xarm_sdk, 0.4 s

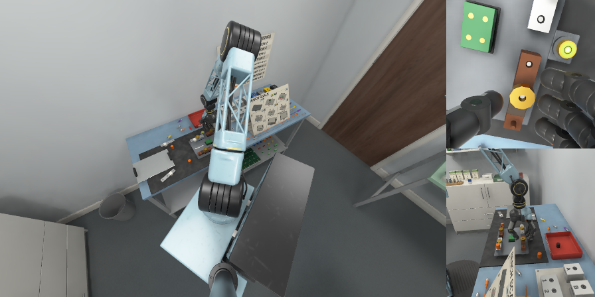R 451 -509 96, 0 0 -100, 94 -33 0, 36, tips 0 -31 176, 30 28 178, 0 29 178, -30 28 178. Base. Camera -24 140 967, 28 -50 -82, -87 -49 0
arm.set_servo_cartesian([450.9, -509.1, 96.4, 179.8, -0.1, 70.5])
arm.set_gripper_position(202)
arm.move_thumb(0.0, -30.6, 175.8)
arm.move_index(30.3, 28.2, 177.9)
arm.move_middle(0.0, 28.9, 178.2)
arm.move_ring(-30.3, 28.1, 177.6)
base.move(0.0, 0.0, 0.0)

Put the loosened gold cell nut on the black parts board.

arm.set_servo_cartesian([452.9, -507.9, 96.4, 179.9, -0.2, 18.8])
arm.set_gripper_position(204)
arm.move_thumb(0.0, -31.6, 175.7)
arm.move_index(30.3, 28.1, 178.0)
arm.move_middle(0.0, 29.6, 177.9)
base.move(0.1, 0.0, 0.0)
